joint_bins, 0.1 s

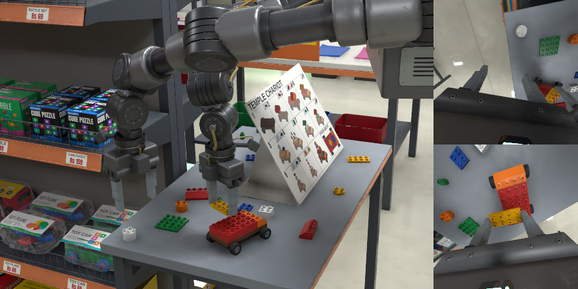R joints 72 -4 -108 74 -70 -13 123, 459 11 93, 0 -1 -100, -72 69 0, 63. L joints 83 -5 -127 40 -60 22 -77, 640 101 149, 0 0 -100, -65 -76 0, 74. Torso joints 885. Base. Camera 269 1327 788, 14 -92 -38, -99 -13 -4

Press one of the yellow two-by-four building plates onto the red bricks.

126 125 127 125 130 127 125 123 128 128 128 128 128 128 128 173 128 128 128 128
